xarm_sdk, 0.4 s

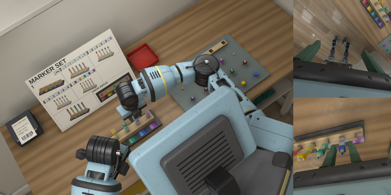R 568 -235 117, 0 0 -100, -50 -87 0, 32. L 423 54 423, 0 0 -100, 0 -100 0, 110. Base. Camera 92 228 1481, 30 -36 -88, -89 -43 -13
right.set_servo_cartesian([567.7, -235.4, 117.5, 179.9, -0.3, -29.7])
right.set_gripper_position(244)
left.set_servo_cartesian([422.9, 53.9, 422.9, -180.0, -0.1, 0.0])
left.set_gripper_position(850)
base.move(0.0, 0.0, 0.0)

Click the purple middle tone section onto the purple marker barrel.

right.set_servo_cartesian([544.8, -279.6, 172.7, 179.9, -0.3, -29.6])
left.set_servo_cartesian([422.7, 54.1, 423.1, -180.0, -0.1, 0.0])
